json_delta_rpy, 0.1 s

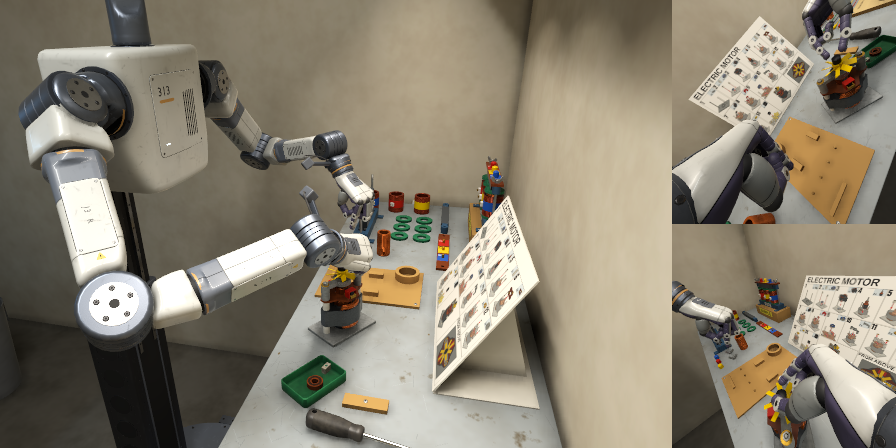R 467 21 182, -37 60 -71, 84 54 1, 7, tips 15 30 124, 16 61 126, 6 44 74, -10 41 66, -21 39 60. L 443 252 162, -3 1 -100, -87 49 3, 0, tips 21 -43 80, 18 -44 123, 6 -44 74, -10 -41 66, -22 -39 60. Base. Camera 668 -846 644, -22 89 -39, 97 24 -1

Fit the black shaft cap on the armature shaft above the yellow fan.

{"right": {"position": {"x": 0.0, "y": 0.2, "z": 1.1}, "rotation": {"roll": -3.1, "pitch": -2.5, "yaw": 0.4}, "grip": 0.02, "thumb": {"thumb_x": 0.1, "thumb_y": 1.2, "thumb_z": 0.0}, "index": {"index_x": 0.5, "index_y": -1.9, "index_z": 0.1}}}
